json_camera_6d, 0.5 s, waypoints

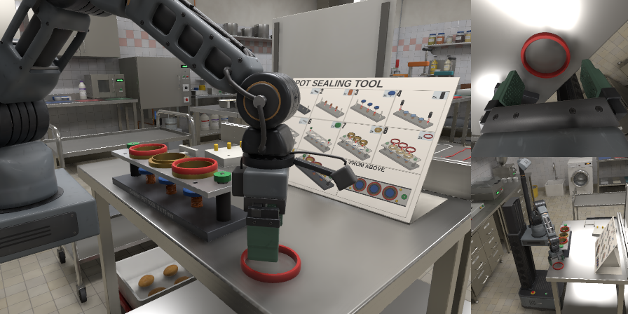R 45 108 461, 1 97 24, -19 24 -95, 94. Base. Camera 273, -1 -97 -24
{"arm": {"position": [0.045, 0.108, 0.461], "rotation": [0.981, 0.041, -0.188, -0.192, 0.238, -0.952], "gripper": 0.094}, "base": [0.000, 0.000, 0.000]}

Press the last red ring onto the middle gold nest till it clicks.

{"arm": {"position": [0.048, 0.121, 0.467], "rotation": [0.981, 0.042, -0.188, -0.193, 0.238, -0.952], "gripper": 0.094}, "base": [0.000, 0.000, 0.000]}
